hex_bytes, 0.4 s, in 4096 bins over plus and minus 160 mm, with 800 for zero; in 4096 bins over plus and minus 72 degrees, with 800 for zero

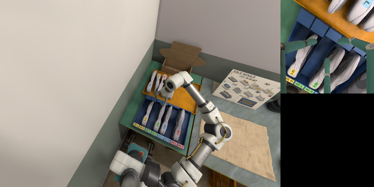R 171 758 310, -9 99 4, 93 10 -37, 58, tips 0 -36 199, 30 17 200, -31 17 199. Base. Camera 903, 0 90 44, 100 0 0

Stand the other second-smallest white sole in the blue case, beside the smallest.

C339D37E2806844803ABD800800800800800800800800800800800800
